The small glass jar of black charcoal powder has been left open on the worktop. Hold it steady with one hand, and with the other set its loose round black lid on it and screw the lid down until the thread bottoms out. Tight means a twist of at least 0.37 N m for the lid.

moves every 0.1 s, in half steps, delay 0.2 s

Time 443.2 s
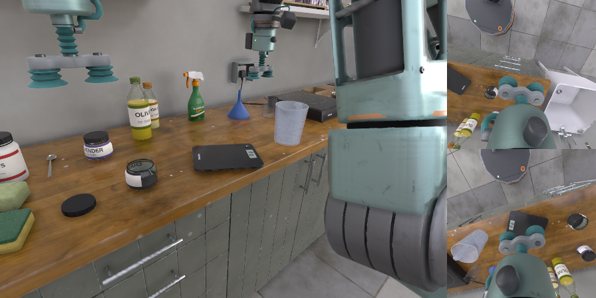C526 R523528403500600500420500440040e597471394 L464515312501600500420501440040e533462329

hold
R494502499500504502500 L497504504500496500500
R486504498501510506500 L492508511500488500500
R472508498502522514500 L480520523500474500500e494502501
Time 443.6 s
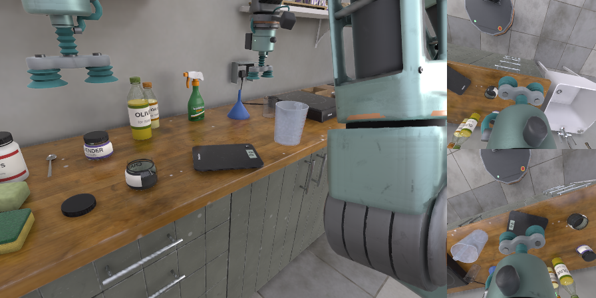C526 R522529403500600500420500440040e597471394 L464515312501600500421501439040e533462330

R458516496501534520500 L469532536500460500500
R444526494500544528500 L459542547500448500500
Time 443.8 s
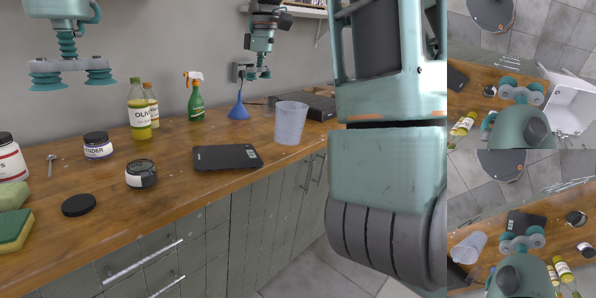C526 R520529402495600501416496446040e597472397 L462517315501600500426501432040e532462330

R434532493499552534500 L454550554500440500500
R430538492494556540500 L451556558500434502500
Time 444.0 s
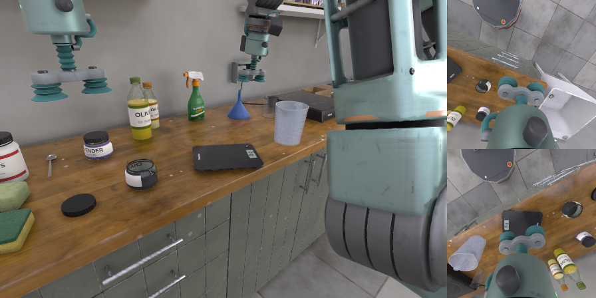C526 R514532401485599503409488461040e595475402 L458521319501600500441501420040e529463331

R431542490490556541500 L449560557500430502500
R433546490486556542500 L449564557502430502500
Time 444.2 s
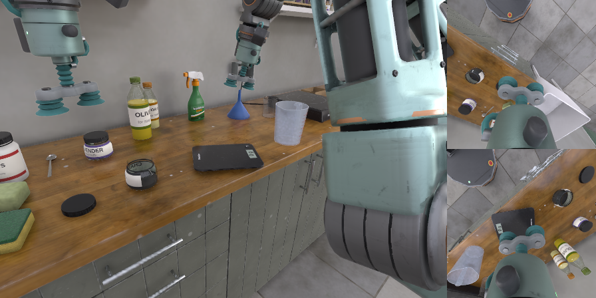C526 R506536401473596505405474481040e593479408 L452527326501600500462500408040e525465332

R433552490482556544500 L449566557502430502500
R437556491477554545500 L452566556500430500500
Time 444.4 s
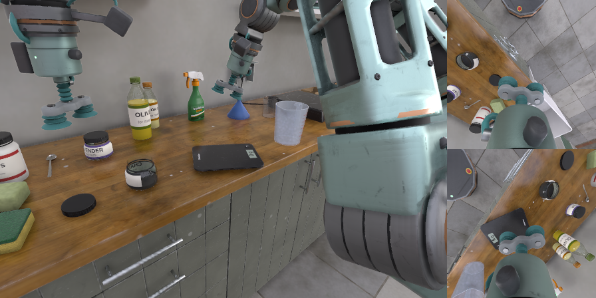C526 R499541399460591508409460502040e591484413 L447534332501600500487500401040e520466334

R439558491475550547500 L454568556500430500500
R441560491471548546500 L454572554502428502500
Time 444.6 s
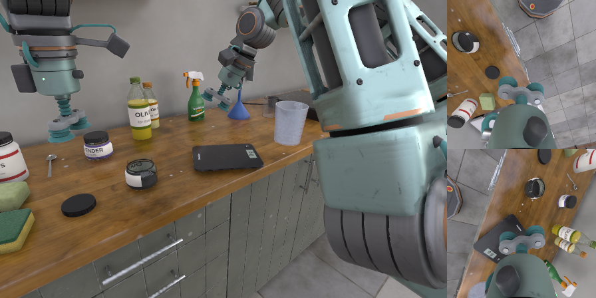C526 R492547398447584510419447524040e588490418 L441541338502600500513499401040e515469335

R445562490467544546500 L454572552502428502500
R447564490465542547500 L454574550500430502500
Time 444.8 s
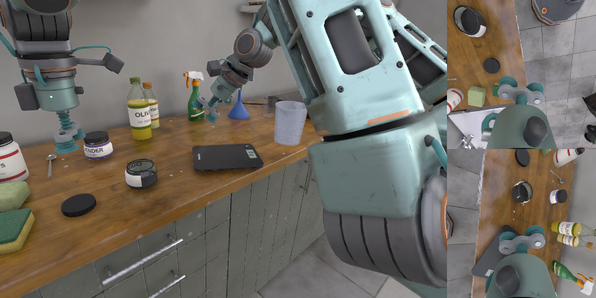C526 R486553398436576512435438543040e585497421 L436549344502600500539499408040e509472335

R449568493463540547500 L457574548500430502500
R452570493459536549500 L459576549502430502500
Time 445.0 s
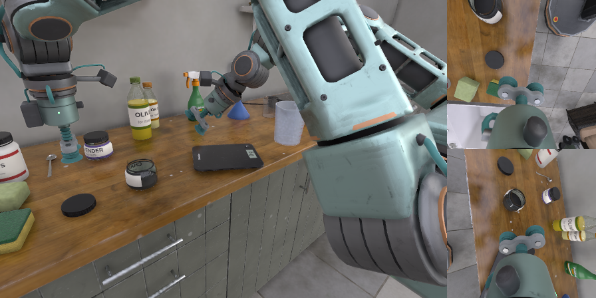C526 R480559396426566514454435561040e582505425 L431557349502600500562499421040e502476336

R458570496459530549500 L461576547502432502500
R464568497459526545500 L466574542500436502500
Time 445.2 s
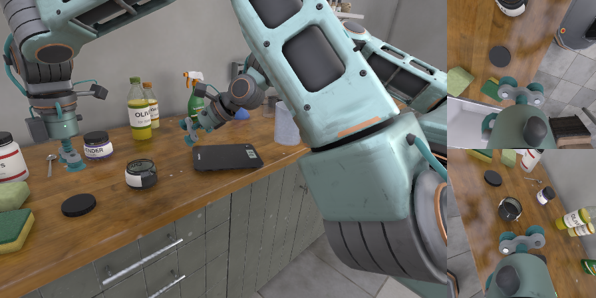C526 R474567396417554515475440576040e578515427 L427565355501600500580499440040e496480337

R470566498460520541500 L469570536500440502500
R476560497464516537500 L473562531502448502500
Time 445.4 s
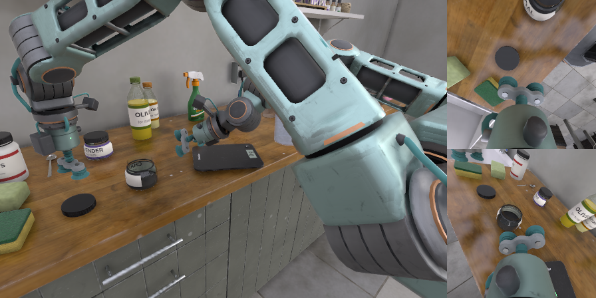C526 R470574396411543517492450586040e576525430 L423573359501600500592499462040e491486338

R482550499471512532500 L478552525502456502500
R488536500478508525500 L485536518500468502500
